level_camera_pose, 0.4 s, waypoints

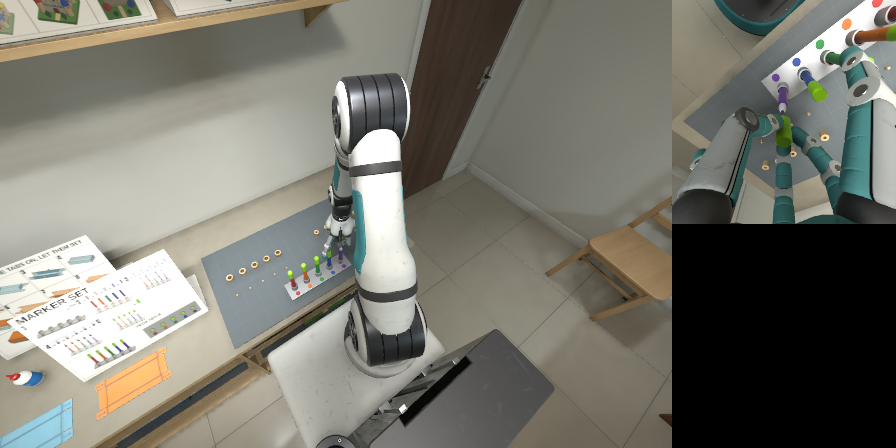R 17 813 535, 0 100 0, -55 0 84, 11, tips 0 -14 145, 89 -29 145, 8 11 146, -8 11 146, -100 -32 140. Base. Camera 1000, 0 80 60, 100 0 0
R504703384500600500445500584011t500500500i500500500m500500500r500500500l500500500 B500500500

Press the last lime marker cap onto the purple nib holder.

R505711384500600500445500584000t500516490i501500500m491487490r509487491
